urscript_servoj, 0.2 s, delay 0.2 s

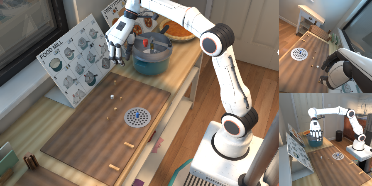R joints 16 23 67 0 112 -129, 633 -35 190, -1 -1 -100, 23 97 -1, 23, tips 21 44 177, 34 88 178, 9 89 178, -14 57 93, -30 55 84. Torso joints 368. Camera 67 851 999, 34 -63 -70, -88 -47 -1
servoj([0.2879, 0.4097, 1.1666, -0.0075, 1.9544, -2.2521])
rq_move(212)
set_thumb([0.021, 0.044, 0.177])
set_index([0.034, 0.088, 0.178])
set_middle([0.009, 0.089, 0.178])
set_ring([-0.014, 0.057, 0.093])
set_little([-0.030, 0.055, 0.084])
set_torso([0.368])

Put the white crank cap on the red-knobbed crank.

servoj([0.1671, 0.4079, 1.3405, 0.1420, 1.6846, -2.1772])
set_thumb([0.021, 0.045, 0.177])
